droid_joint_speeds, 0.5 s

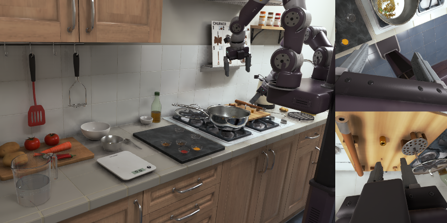R joints 27 52 25 88 104 25 30, 518 -320 139, 48 21 -85, -39 92 1, 40. L joints 10 -3 9 135 31 41 118, 319 157 393, 9 -32 -94, -49 -84 23, 94. Torso joints 975. Base. Camera -563 1348 603, 72 -63 -29, -64 -77 6

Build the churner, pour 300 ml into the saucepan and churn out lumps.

[0.06, 0.13, 0.00, -0.12, -0.04, 0.02, -0.03, 0.57, -0.01, 0.00, 0.00, 0.00, 0.00, 0.00, 0.01, 0.00, 0.000, 0.000, 0.000, 0.000]
